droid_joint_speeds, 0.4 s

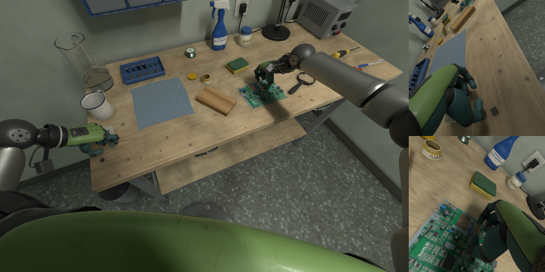R joints 76 33 -86 68 77 -46 5, 704 -154 30, 0 0 -100, 85 53 0, 12, tips 17 27 106, 18 66 108, 6 43 74, -10 40 67, -21 39 60. L joints -36 41 42 130 80 -79 -40, 294 386 24, 0 -1 -100, -73 69 -1, 13, tips 17 -27 106, 17 -66 108, 6 -44 74, -10 -40 66, -21 -39 60. Camera 116 10 534, 49 8 -87, 16 -99 0

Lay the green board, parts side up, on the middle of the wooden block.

[0.00, 0.00, 0.00, 0.00, 0.00, 0.00, 0.00, 0.87, 0.000, 0.000, 0.000, 0.000, 0.000, 0.000, 0.000, 0.000, 0.000, 0.000, 0.000, 0.000, 0.000, 0.000, 0.000, -0.22, -0.17, 0.32, -0.02, 0.16, -0.10, -0.28, 0.86, 0.000, 0.000, 0.000, 0.000, 0.000, 0.000, 0.000, 0.000, 0.000, 0.000, 0.000, 0.000, 0.000, 0.000, 0.000]
